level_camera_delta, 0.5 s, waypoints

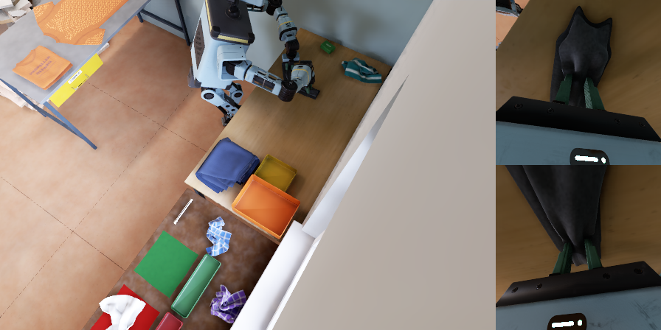R 367 1704 1273, 25 96 -14, 51 0 86, 25. L 242 1708 1467, 0 100 1, 100 0 8, 25. Base. Camera 1725, -3 92 39, 100 3 0

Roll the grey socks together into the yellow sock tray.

R502502500 L500501500500500500501 B500500500
